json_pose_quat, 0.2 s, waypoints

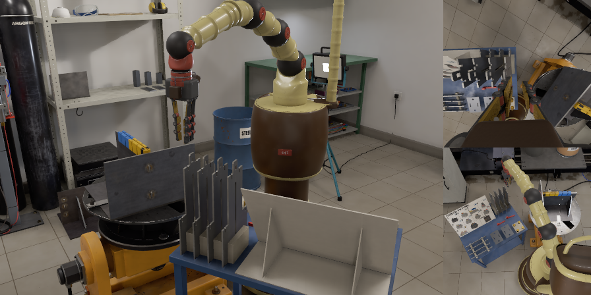R 779 -277 1032, 0 -1 -100, -22 -98 1, 24. Base. Camera 1953 131 1439, -91 -22 -34, -23 97 -1
{"arm": {"position": [0.779, -0.277, 1.032], "rotation": [0.004, 0.994, -0.111, 0.000], "gripper": 0.024}, "base": [0.000, 0.000, 0.000]}

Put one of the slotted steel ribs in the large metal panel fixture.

{"arm": {"position": [0.797, -0.253, 1.026], "rotation": [0.003, 0.993, -0.117, 0.004]}}
